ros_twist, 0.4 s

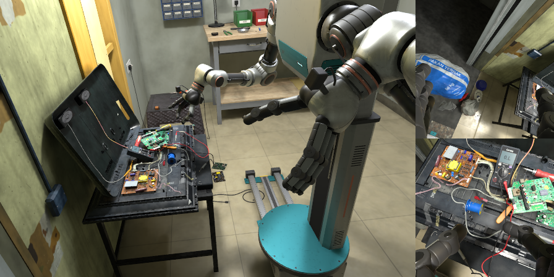R 534 -277 248, 57 22 -79, 37 -93 0, 45, tips 0 -32 145, 23 101 131, 0 31 146, -23 101 130. L 373 561 588, 75 -2 -66, 26 -91 33, 126, tips 0 76 145, 23 -74 147, 0 -74 147, -23 -74 147. Base. Camera 509 953 855, -6 -86 -51, -99 12 -7

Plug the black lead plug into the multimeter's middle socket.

finished: true
